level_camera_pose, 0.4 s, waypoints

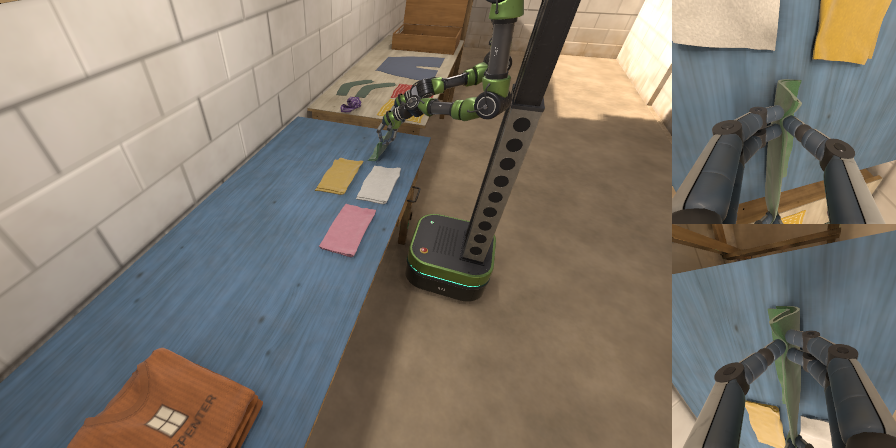R 298 814 1729, -28 95 12, 88 31 -36, 0, tips 0 -7 146, 12 10 147, -12 10 147. L 216 814 1525, -28 95 11, -88 -30 36, 0, tips 0 8 146, 12 -9 147, -12 -9 147. Base. Camera 1725, -1 67 75, 100 2 0
R575704682472595512588531464000t500500500i500500500m500500500 L554704631472595511412470536000t500500500i500500500m500500500 B500500500

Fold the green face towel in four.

R584709679463591516585540466000t500514493i500492497m500490496 L563709628463592515415460534000t500487494i500510496m500508496
